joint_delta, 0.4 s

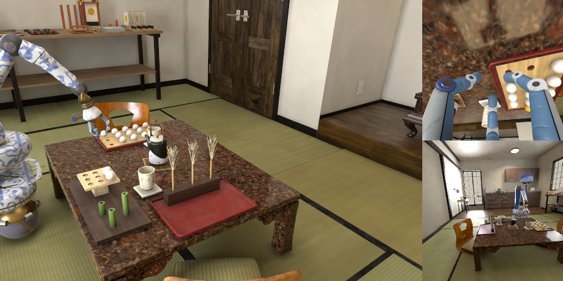R joints 21 27 10 110 -12 27 -48, 546 -117 432, 26 -8 -96, 69 72 13, 46, tips 0 -31 147, 27 15 147, -27 16 147. Torso joints 45. Base. Camera 161 -1752 1099, 50 76 -40, 84 -54 2

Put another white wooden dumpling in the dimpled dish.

R400537519467472510531501t500500500i500500500m500500500 B500500500
